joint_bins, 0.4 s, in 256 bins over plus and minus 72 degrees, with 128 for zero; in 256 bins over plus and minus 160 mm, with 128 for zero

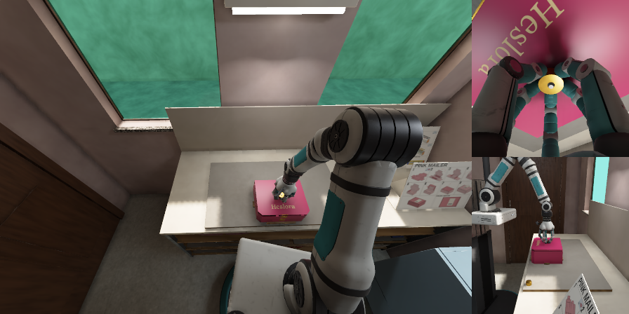R joints -5 28 127 1 24 -2, 468 37 135, 1 1 -100, 99 11 1, 27, tips 0 -21 147, 20 -6 147, 12 18 147, -12 18 147, -19 -6 147. Torso joints 738. Base. Camera 19 202 921, 64 13 -76, 20 -98 0

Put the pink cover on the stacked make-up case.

128 130 128 128 126 128 19 128 128 128 128 128 127 128 128 128 129 128 127 127 127 129 128 128 128 128
